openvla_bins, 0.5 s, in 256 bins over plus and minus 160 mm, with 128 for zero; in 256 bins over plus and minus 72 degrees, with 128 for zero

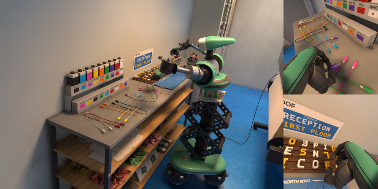R 328 -396 2374, -35 86 38, -58 -51 63, 12, tips 17 28 107, 17 66 108, 6 43 75, -10 41 66, -22 39 60. L 100 -126 1990, -41 71 57, 59 -26 76, 0, tips 17 -37 106, 18 -59 108, 6 -45 63, -10 -43 56, -22 -42 51. Base. Camera 756, 9 -92 -39

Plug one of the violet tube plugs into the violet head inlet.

128 128 128 128 128 128 32 128 128 128 128 128 128 128 128 128 128 128 128 128 128 128 78 130 116 128 122 126 0 128 128 128 128 128 128 128 128 128 128 128 128 128 128 128 128 128 128
